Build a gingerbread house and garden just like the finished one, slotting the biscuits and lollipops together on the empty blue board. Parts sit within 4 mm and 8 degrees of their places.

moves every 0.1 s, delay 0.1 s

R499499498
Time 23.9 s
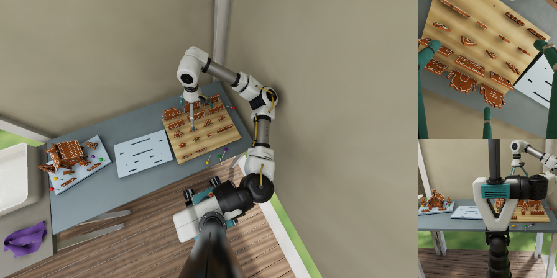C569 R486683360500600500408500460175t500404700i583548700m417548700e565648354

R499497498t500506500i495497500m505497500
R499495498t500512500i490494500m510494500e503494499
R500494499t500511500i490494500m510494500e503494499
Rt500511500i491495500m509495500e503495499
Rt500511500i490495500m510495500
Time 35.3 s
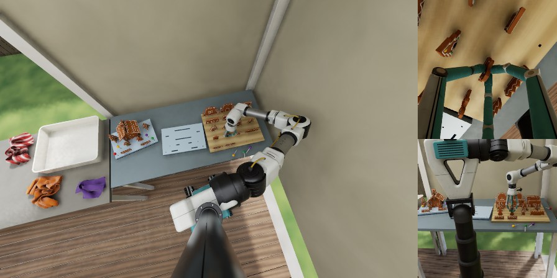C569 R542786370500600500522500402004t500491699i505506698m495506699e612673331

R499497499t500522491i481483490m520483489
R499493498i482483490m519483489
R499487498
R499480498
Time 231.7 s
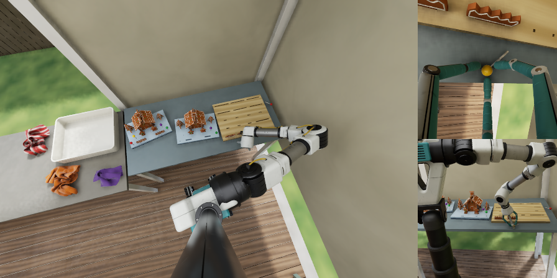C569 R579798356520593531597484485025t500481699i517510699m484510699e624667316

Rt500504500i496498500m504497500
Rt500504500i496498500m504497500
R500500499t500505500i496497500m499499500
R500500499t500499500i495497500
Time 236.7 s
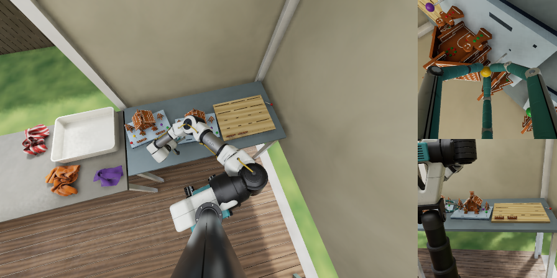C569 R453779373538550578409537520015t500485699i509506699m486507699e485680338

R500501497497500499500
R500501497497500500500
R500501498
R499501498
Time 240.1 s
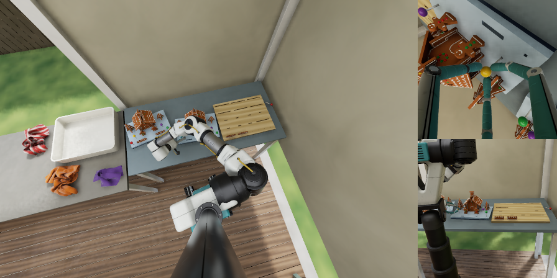C569 R452785372538556573410540517021t500482699i512507699m483509699e486682338

R492486484t500499500
R490480480t500499500
R490470476501501501500m500501500
R495461477502502503500
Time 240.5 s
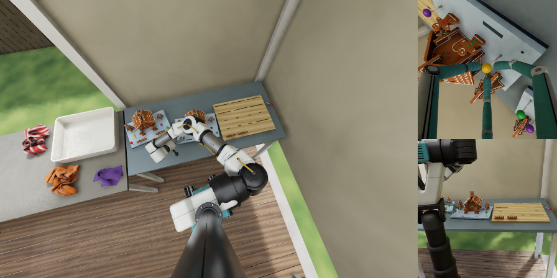C569 R450781368538556573410540517028t500480699i518510699m482510699e484680337

R512458486504507510500
R531461499506512516500e532472532
R548473513507515521500e548480539
R557483523508516523500
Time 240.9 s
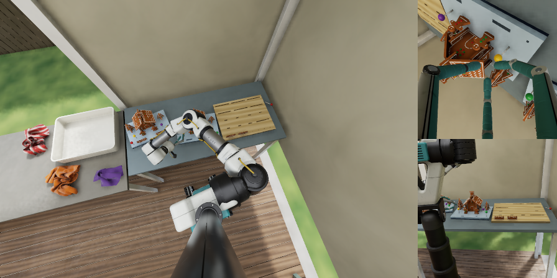C569 R453768363537557573408530523028t500480699i518510699m482511699e488671343

R560491528509517523500
R560493529508517523500
R560494529508518523500
R560494529508518523500
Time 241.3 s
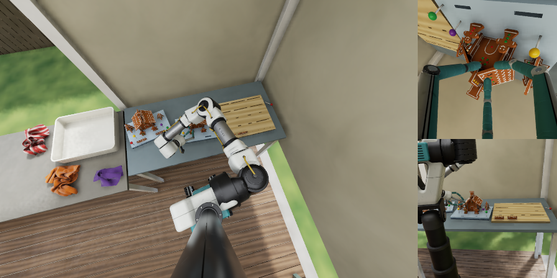C569 R472764371535560572409502542028t500480699i518510699m482511699e507665355

R560494529508518522500e573491520
R559494529508518522500
R560494529507518522500
R559494529507518522500
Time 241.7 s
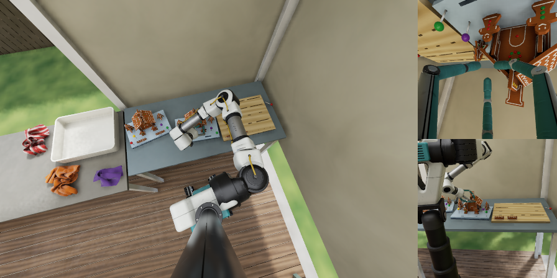C569 R492763381533563570423475559028t500480699i518510699m482511699e530662362

R559494529507518522500
R559495528507518522500
R559498528507518522500
R557505527507518521500
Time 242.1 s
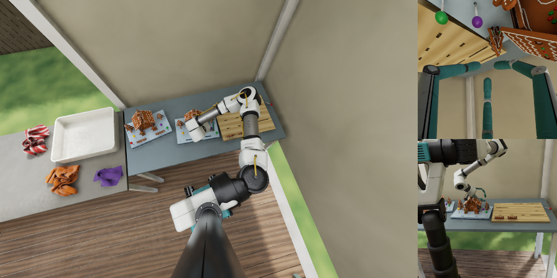C569 R512761391531566569447452570028t500480699i518510699m482511699e556658362

R548522523505515517500
R537538517504512513500
R522547510502507508500
R510547504
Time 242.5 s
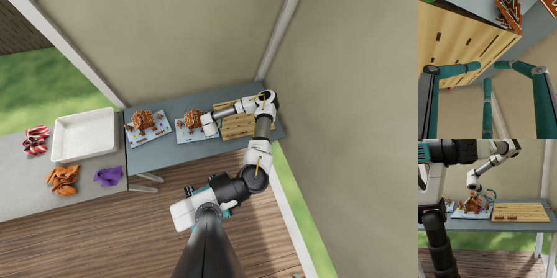C569 R528768400529568567473439574028t500480699i518510699m482511699e574660358

R502537500
R499526498
R499514499
hold
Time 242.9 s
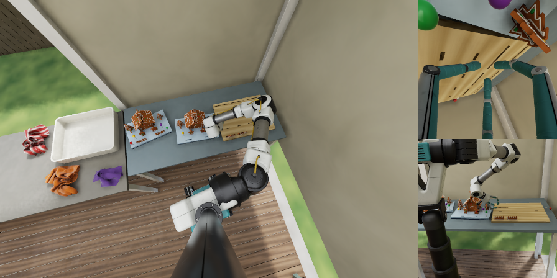C569 R531782401529568567477437574028t500480699i518510699m482511699e573668357

R500501499
hold
hold
B499496500
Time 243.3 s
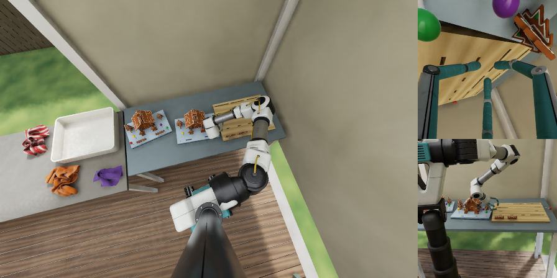C569 R531784401529569567477437574028t500480699i518510699m482511699e572670357

B497486501
B495471502
B494458503
B492449504
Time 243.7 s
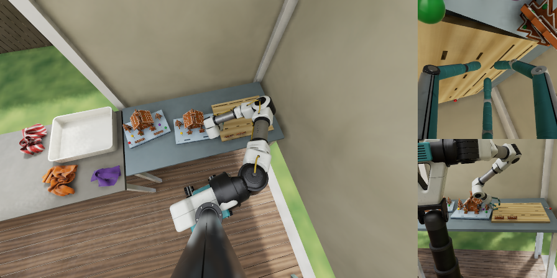C568 R535783403530568567477437574028t500480699i518510699m482511699e576669359

R507502502500500501500 B491446504
R503500500 B492450503
B493460502
B495474502
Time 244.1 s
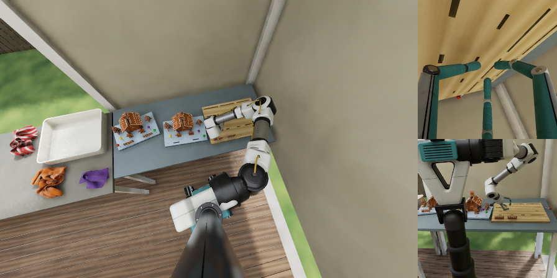C569 R531784401529569567478437574028t500480699i518510699m482511699e570669356

B498489501
hold
hold
hold
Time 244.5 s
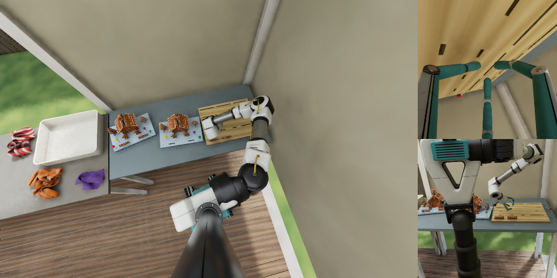C569 R528783400529568567477437574028t500480699i518510699m482511699e568670356

hold
hold
hold
hold
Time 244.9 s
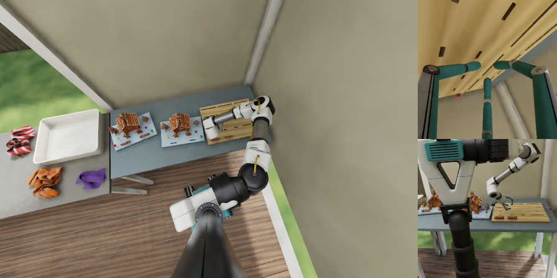C569 R531783401529568567477437574028t500480699i518510699m482511699e573670358

hold
hold
hold
hold
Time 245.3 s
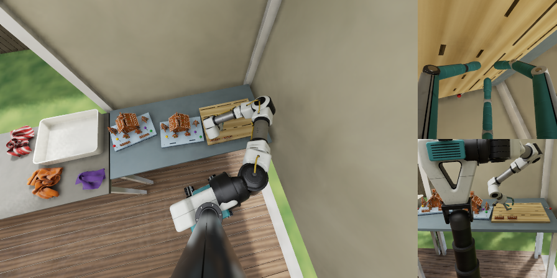C569 R531784401529568567477437574028t500480699i518510699m482511699e572670357

hold
R501492499
R505486501501502502500
R518484506502506507500
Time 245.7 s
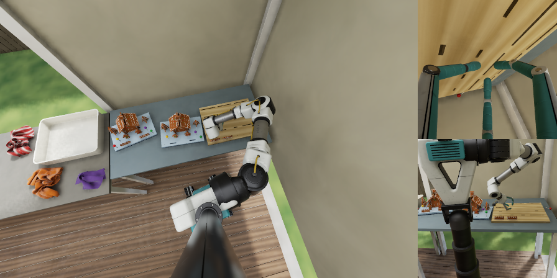C569 R531782401529568567477437574028t500480699i518510699m482511699e573669357

R532488511503511512500
R548494517505517518500
R558500522506520522500
R564504524506523524500
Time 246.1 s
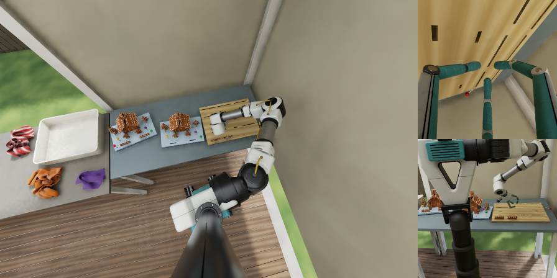C569 R542779406528570566497432573028t500480699i518510699m482511699e584666353

R566505524506523525500
R566505524506524525500
R566505524506524524500
R565504525506524524500e532496473
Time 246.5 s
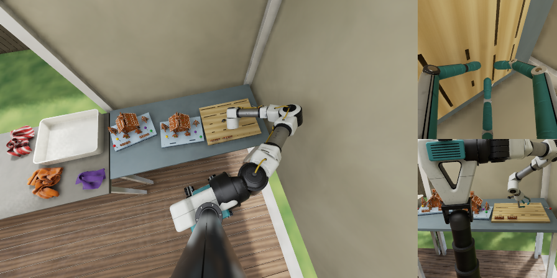C569 R564782414525573563537432564028t500480699i518510699m482511699e602665342

R565505524506524523500e527495476
R565504525506524523500e521496480
R565504524505525524500
R565504524505525524500
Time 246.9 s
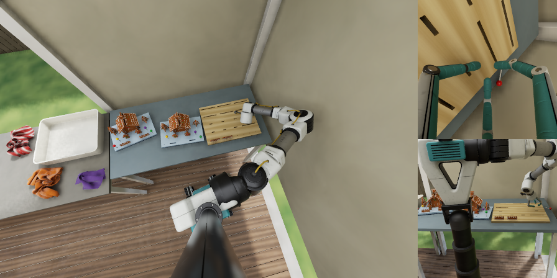C569 R586784423523576561570443544028t500480699i518510699m482511699e611664334

R564506524504525523500
R557509523504522519500
R546512522504518516500
R530515517503511510500
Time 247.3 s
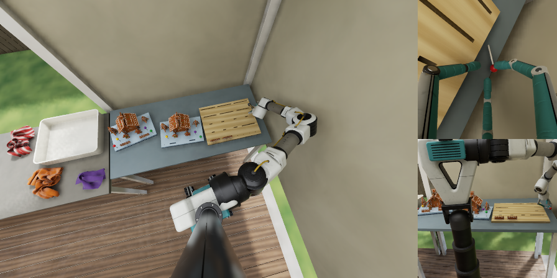C569 R606788431520579559591463519028t500480699i518510699m482511699e614664330

R517515512502506505500
hold
R501504501
R499500498500500500500
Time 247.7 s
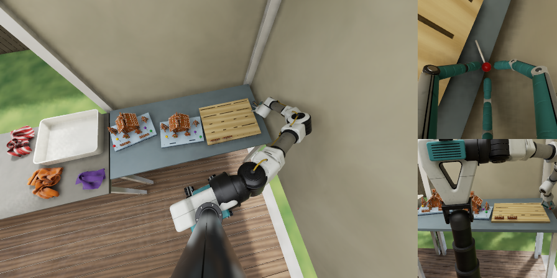C569 R613793435519579559594469511028t500480699i518510699m482511699e611668332

hold
hold
hold
R499502498500499500500t500502500i497499500m502499500
R501505499t500506499i492495498m507495498
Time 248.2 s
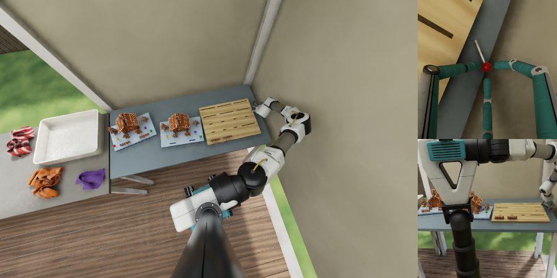C569 R613793435519579559594469511028t500480699i518510699m482511699e611668333

R502509501500499500500t500501500i498499500m502499500
R502510504500499500500i502501501m498501501
R501508504t500497501
R500506503i502501500
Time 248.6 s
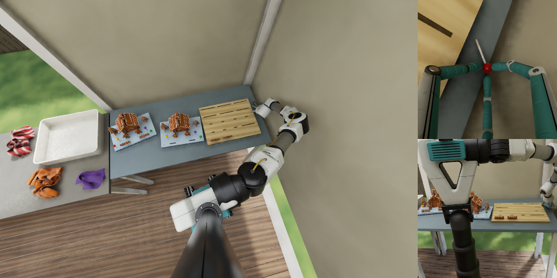C569 R614796437518579559594469513024t500481699i515509700m484509699e608671335

hold
R498500498
hold
hold
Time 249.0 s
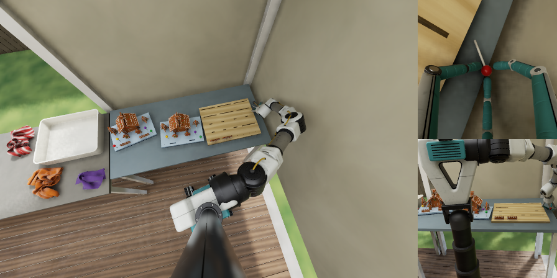C569 R614798439518579559594469513025t500481699i516509699m483510700e607672336

R498501497t500502500i498499500m502499500
R498502497t500504500i496498500m504497500
Rt500504500i496498500m504497500
Rt500504501i496498500m501500500
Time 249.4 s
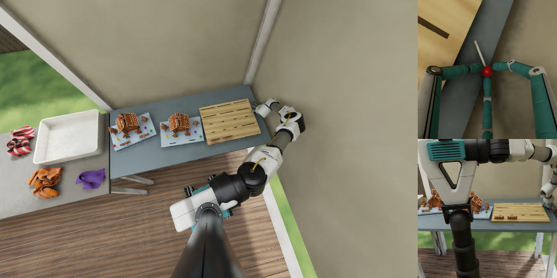C569 R614798439517579559594470513019t500485699i514508699m485509700e607673336

Rt500499501i500499500m501499500
Rt500503499i493496498m508495497
Rt500508496i487492494m515490494
R499499496t500512495i483490492m519488492
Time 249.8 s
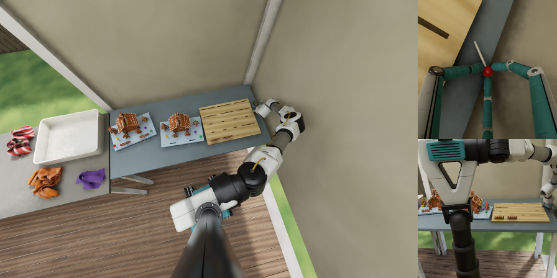C569 R614798439517579559594469513016t500487699i512507699m486509700e607673336

R498494496i483491493m517489493
R498488496i483492494
R497480496t500508497i486494495m515491494e506489498
R495473495500500499500t500506498i489496496m512492495
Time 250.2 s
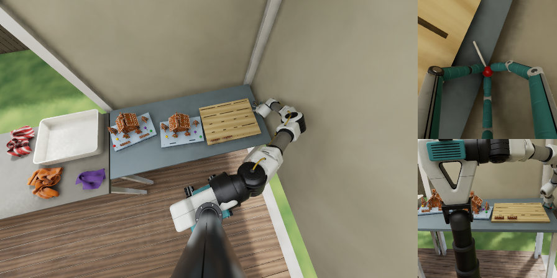C569 R614796439518579559594469513014t500488698i512506699m487508699e608671335

R487466493500498495500
R479459491500497491500t500507498
R470452489500495487500
R464448488500494484500
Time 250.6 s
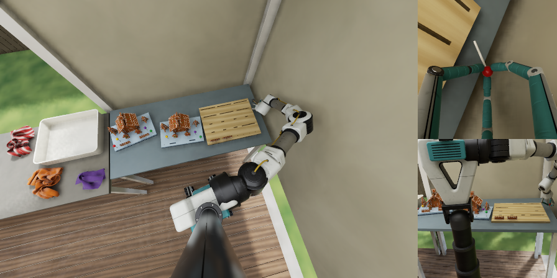C569 R609783437522577559591462516015t500487698i512506699m486507699e612664331

R461447488500493482500
R460447488499493481500t500509498i487494496m514492495
R460447489499494481500t500510497i486493495m516491494
R460448488498494481500t500511496i484492494m518490493
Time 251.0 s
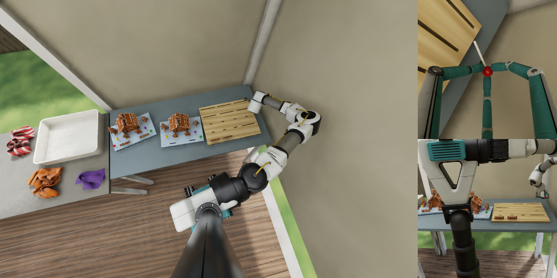C569 R597766433533572561579444524015t500488698i512506699m487508699e615659330

R460448488498494481500t500510497i485494495m516491494
R460448488497494481500t500511496i484493494m518490493e487487515
R460448488497495481500
R461450488497496481500
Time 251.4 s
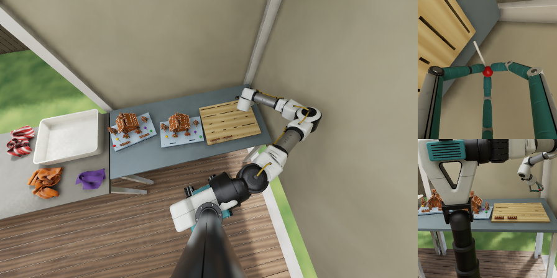C569 R585750430542567562566431530014t500488698i512507699m487508699e613656332

R463457489497496482500
R468467490497497484500
R477484493497498489500t500508497i486494494m515491494
R487499495498499493500t500506498i488496496m512492495
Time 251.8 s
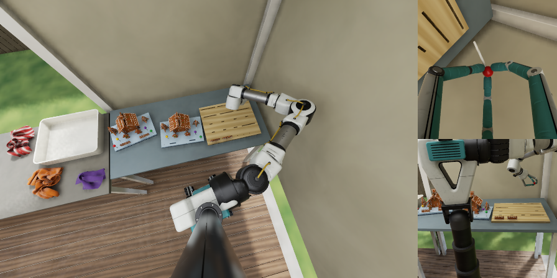C569 R575736427552559562549420535014t500488698i512507699m487508699e606652339

R495506497
Ri489496496
hold
hold
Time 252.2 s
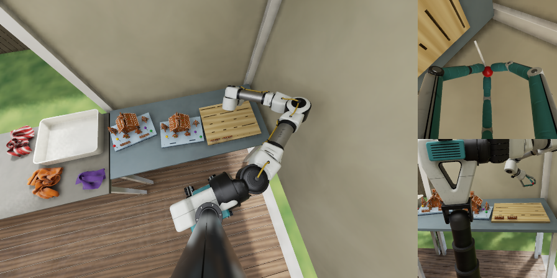C569 R573738427554558561546419537015t500488698i511507699m486507699e602652343

hold
B499500502
B497500510
B494500520
B490501531
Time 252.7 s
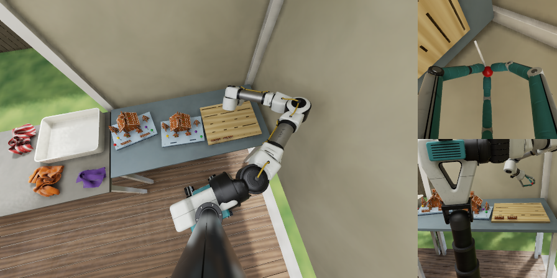C569 R573738427554558561546419537015t500488698i511507699m486507699e603652342

B487501542
Ri489495496m514494495 B484501552
B481501560
B479501567
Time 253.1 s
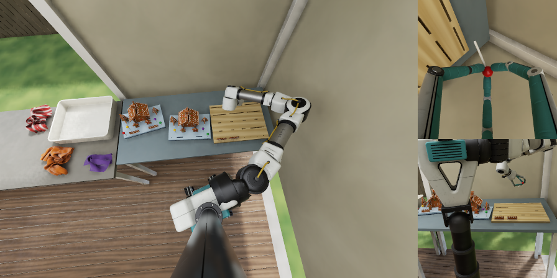C569 R573738426554558561546419537015t500488698i512507699m486508699e604652341

B477501573
B476501577
B475501580
B475500582
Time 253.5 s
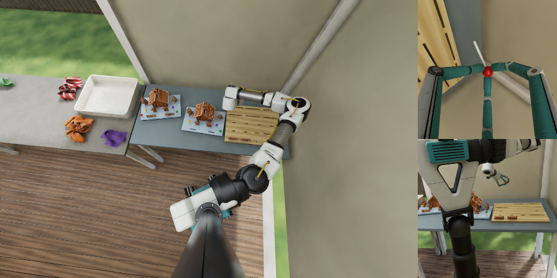C569 R573738427554558561546419537015t500488698i512507699m487508699e605652341

B474500582
B475500581
B476501578
B478501573
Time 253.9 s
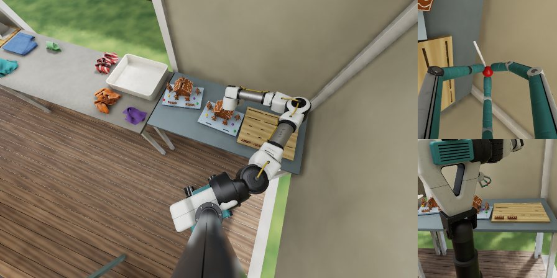C569 R573738427554558561546419537015t500488698i512507699m487508699e603652343

B479501567
B481501559
Ri488496496m513492495 B484501551
B487501542
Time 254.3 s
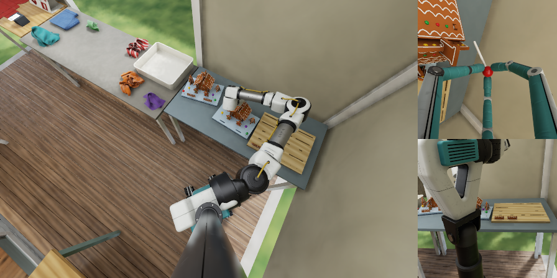C569 R573738427554558561546419537015t500488698i512507699m487508699e604652342

B491501532
B494500521
hold
hold
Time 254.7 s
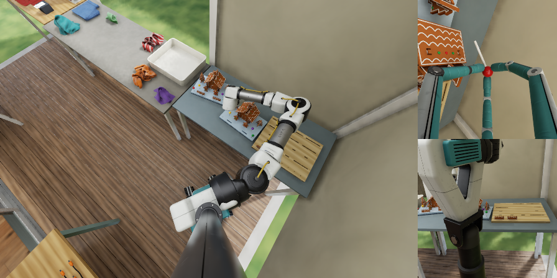C569 R573738427554558561546419537015t500488698i511507699m486508699e603652343

hold
hold
hold
R498492498
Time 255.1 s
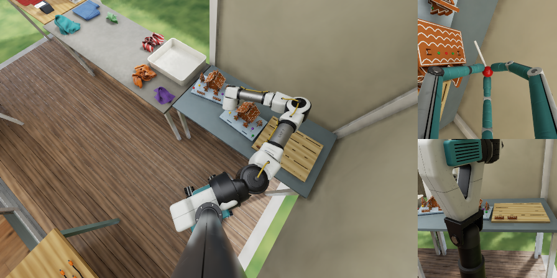C569 R573738427554558561546419537015t500488698i511507699m486508699e602652342

R495489497500500498500
R485496495498499493500
R473509491496498487500
R461526489494497482500
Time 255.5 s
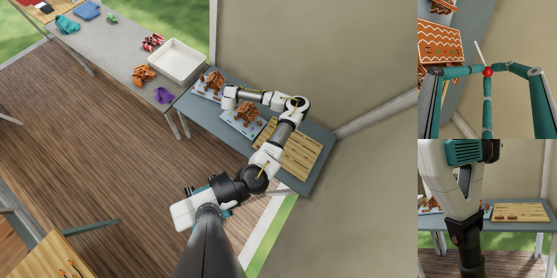C569 R570736426555557561542418538015t500488698i511507699m486508699e601652344

R454536488493496478500
R451543486492497477500
R451545485491497477500
R451545485490498477500
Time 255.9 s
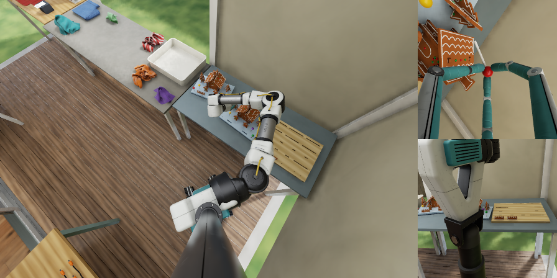C569 R555750422567545558516414548015t500488698i511507699m486508699e573661358

R451546486490498477500i489495496m514494495e411540512
R452546486489499478500e409543503
R453545487490499479500e413547493
R462544489491500483500e430547485
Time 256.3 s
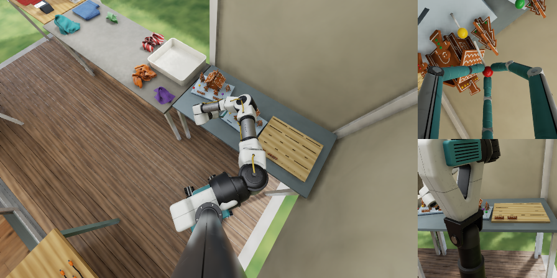C569 R542763418576534555496418557015t500488698i512507699m487508699e550672361

R474542491494500488500e447545482
R487534495
R495525497
R499513499
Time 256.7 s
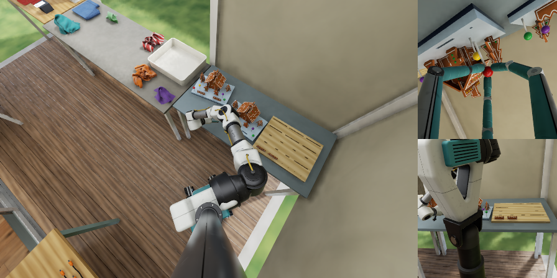C569 R534776415581527552485424563015t500488698i512507699m487508699e530686356

R500505499
hold
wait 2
Rm514492495
hold
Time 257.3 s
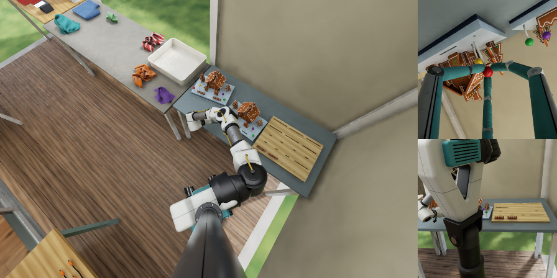C569 R534779416580527553485424563015t500488698i512507699m487508699e528689355

R500499499
R500500500
R500502501
R500502501501500499500
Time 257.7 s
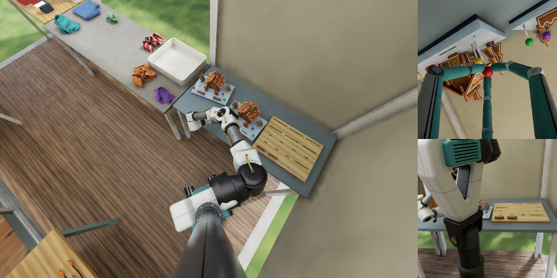C569 R534779416580528553485424563015t500488698i512507699m487508699e528690354

R500502501
R500501500
R500501499
R500501499
